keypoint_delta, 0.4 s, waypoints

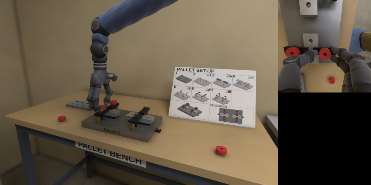R -176 277 772, 0 100 0, -43 0 -90, 40, tips 0 -32 177, 15 31 178, -15 30 178. Base. Camera 1239, 0 26 97, 100 -1 0

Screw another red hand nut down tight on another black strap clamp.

R498500501456500497546500501t500500500i500500500m500500500 B500500500
